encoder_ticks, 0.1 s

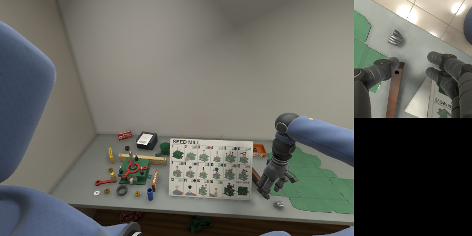R joints 120 74 -128 115 -84 2 7, 581 -578 103, -5 -7 -100, -52 85 -4, 47, tips 0 -35 177, 15 34 178, -15 34 178. Torso joints 684. Base. Camera 10 -239 798, 84 16 -51, 19 -98 -1
3417,2892,597,3351,1089,2070,2123,47,0,-35,177,15,34,178,-15,34,178,684,0,0,2048

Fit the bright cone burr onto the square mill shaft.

3416,2893,588,3344,1087,2055,2023,47,0,-36,177,15,34,178,-15,34,178,683,0,0,2048
